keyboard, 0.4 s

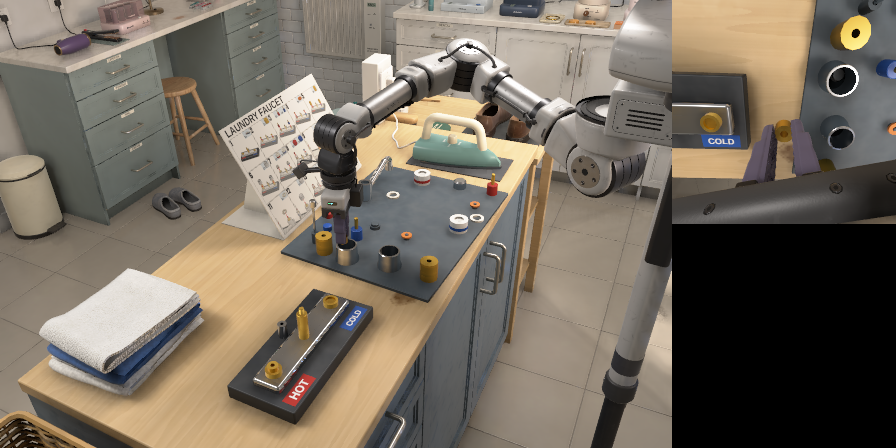R -23 700 1056, 1 100 0, 24 -1 97, 17. Base. Camera 838, -3 54 84, 100 5 0

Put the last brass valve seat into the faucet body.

> a23 f30 s89 e11 x17
